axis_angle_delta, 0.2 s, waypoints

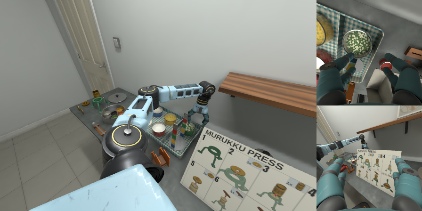R 360 -198 1148, 34 93 -15, 89 -37 -26, 112, tips 19 -66 131, 19 66 131, -19 66 131, -19 -66 131. L 498 420 927, -8 -7 -99, 70 -72 -1, 67, tips 18 42 131, 19 -41 131, -19 -41 131, -19 41 131. Base. Head 66 36. Camera 88 81 1402, 32 74 -59, 92 -40 0

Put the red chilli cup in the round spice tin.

right position: 0.0 0.0 0.0; rotation: 0.15 -0.96 0.22 0.1; thumb: 0.0 0.0 0.0; index: 0.0 0.0 0.0; middle: 0.0 0.0 0.0; ring: 0.0 0.0 0.0
left position: 0.6 -5.9 -2.7; rotation: -0.06 -0.12 -0.99 3.5; thumb: 0.0 0.0 0.0; index: 0.0 0.0 0.0; middle: 0.0 0.0 0.0; ring: 0.0 0.0 0.0
base: 0.0 0.0 0.0
head: -0.1 0.0
